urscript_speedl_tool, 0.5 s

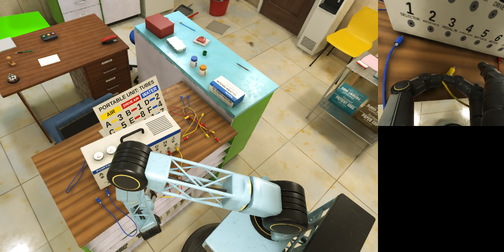R -154 1283 471, -32 60 73, 80 -23 55, 0, tips 0 -9 158, 30 94 177, 0 10 162, -30 94 176. Base. Camera 1303, 8 80 59, 100 -9 0

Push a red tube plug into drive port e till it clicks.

speedl(in_tool([-0.004, -0.001, 0.001, 0.00, 0.00, 0.00]), a=5)
rq_move(255)
set_thumb([0.000, 0.000, 0.000])
set_index([0.000, 0.000, 0.000])
set_middle([0.000, 0.000, 0.000])
set_ring([0.000, 0.000, 0.000])
set_base([0.000, 0.000, 0.000])
